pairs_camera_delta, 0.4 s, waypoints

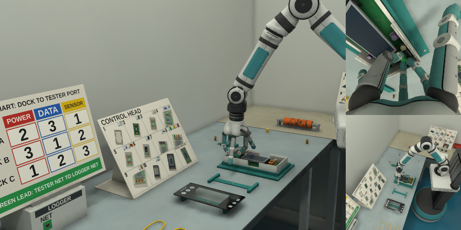R 254 161 1632, 0 96 27, -81 -16 56, 11, tips 0 -12 147, 105 -34 136, 8 12 146, -8 12 147, -105 -34 136. Base. Camera 616, -3 -97 -25

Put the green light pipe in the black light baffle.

position x=+0 y=+0 z=+0 grip=+2 thumb thumb_x=+0 thumb_y=-1 thumb_z=+0 index index_x=+1 index_y=-1 index_z=+0 middle middle_x=+1 middle_y=+1 middle_z=+0 ring ring_x=-1 ring_y=+1 ring_z=+0 little little_x=+0 little_y=+0 little_z=+0
